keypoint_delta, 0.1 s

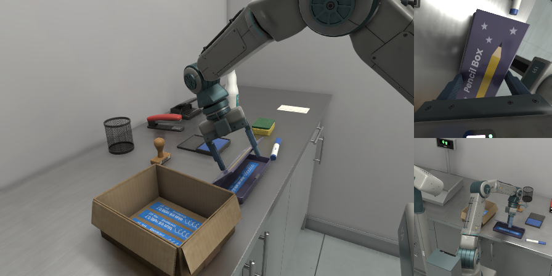R 72 333 622, 39 90 -20, 91 -41 -5, 85. Camera 392, -1 40 92, 100 3 0

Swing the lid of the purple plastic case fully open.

R486508481533499531515487542
